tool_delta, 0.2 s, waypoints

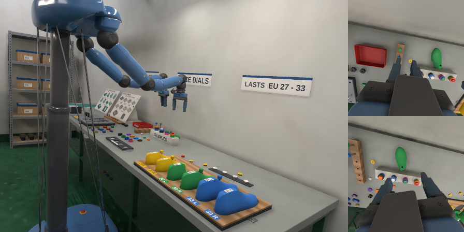R 57 204 1719, 0 100 0, 85 0 -52, 79. L -65 202 1927, 11 99 8, 59 0 -81, 28. Base. Camera 436, 1 15 99, 100 -9 0

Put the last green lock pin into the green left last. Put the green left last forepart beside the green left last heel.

R499502500500500500500 L500502500500500500500 B503528500
